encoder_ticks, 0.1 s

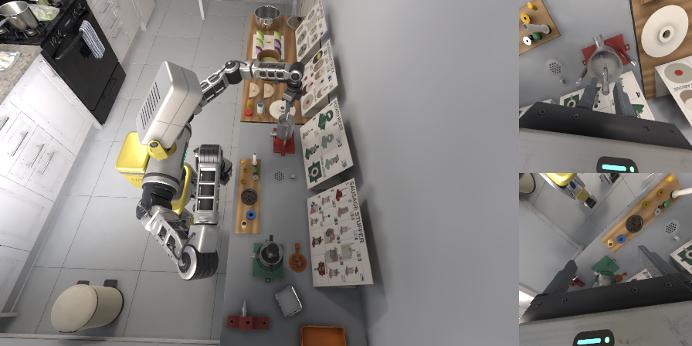R joints 121 40 -75 124 -50 103 -58, 260 -119 380, 0 1 -100, 50 87 1, 110. L joints 106 47 -96 59 96 -100 -19, 542 383 286, 0 0 -100, 53 85 0, 30. Torso joints 470. Base. Camera 396 -484 1161, 1 48 -88, 100 4 3
3422,2502,1194,3458,1478,3218,1388,110,3251,2578,956,2721,3144,906,1828,30,470,0,0,2048

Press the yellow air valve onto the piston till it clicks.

3422,2502,1194,3459,1478,3218,1388,110,3262,2572,960,2711,3144,892,1824,30,470,0,0,2048
